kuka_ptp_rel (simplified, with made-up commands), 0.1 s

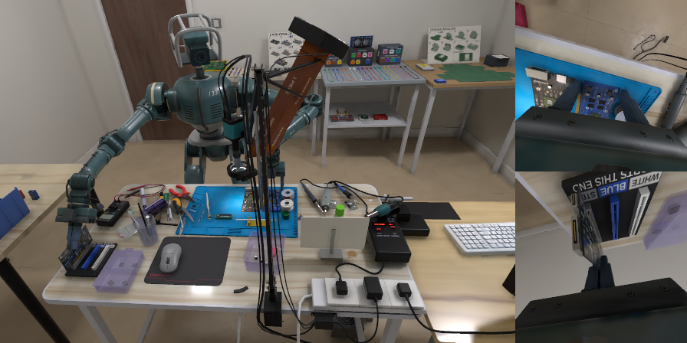R joints 69 30 -51 45 44 -51 17, 758 -367 83, 71 -9 -70, 11 99 -2, 1. L joints 86 65 -100 111 81 -76 44, 423 300 16, 6 0 -100, 7 100 0, 70. Torso joints 266. Base. Camera 1446 264 771, -84 -2 -54, 2 100 -6

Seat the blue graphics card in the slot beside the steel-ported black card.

R: GRIP(0.0)
